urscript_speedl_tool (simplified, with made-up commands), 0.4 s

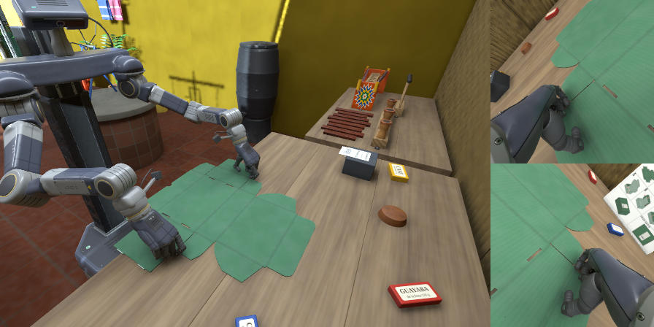R -215 554 425, -12 99 5, 91 13 -40, 29, tips 16 16 107, 16 76 107, 6 43 74, -10 40 66, -21 39 60. L 6 554 784, -10 99 8, -77 -13 63, 29, tips 16 -16 107, 16 -77 107, 6 -43 74, -10 -40 66, -21 -39 60. Base. Camera 1334, 1 53 85, 100 -1 0

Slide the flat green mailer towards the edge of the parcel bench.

right: speedl(in_tool([-0.001, -0.023, 0.003, 0.00, -0.01, 0.01]), a=5)
right: rq_move(171)
right: set_thumb([0.000, 0.000, 0.000])
right: set_index([-0.001, 0.006, -0.001])
right: set_middle([0.000, 0.000, 0.000])
right: set_ring([0.000, 0.000, 0.000])
right: set_little([0.000, 0.000, 0.000])
left: speedl(in_tool([0.008, 0.020, 0.003, 0.01, 0.00, 0.00]), a=5)
left: rq_move(170)
left: set_thumb([0.000, 0.000, 0.000])
left: set_index([0.000, -0.005, 0.001])
left: set_middle([0.000, 0.000, 0.000])
left: set_ring([0.000, 0.000, 0.000])
left: set_little([0.000, 0.000, 0.000])
set_base([0.000, 0.000, 0.000])
